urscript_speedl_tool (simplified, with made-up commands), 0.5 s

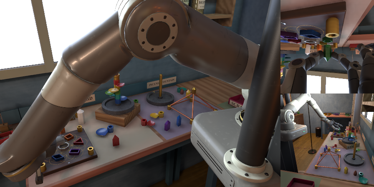R -340 448 581, -26 50 83, -96 -3 -29, 19, tips 0 -22 175, 30 94 176, 0 21 177, -30 94 176. Camera 519, 0 42 91, 100 1 0

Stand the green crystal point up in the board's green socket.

speedl(in_tool([0.033, -0.003, 0.021, -0.04, 0.09, -0.01]), a=5)
rq_move(248)
set_thumb([0.000, 0.000, 0.000])
set_index([0.000, 0.000, 0.000])
set_middle([0.000, 0.000, 0.000])
set_ring([0.000, 0.000, 0.000])
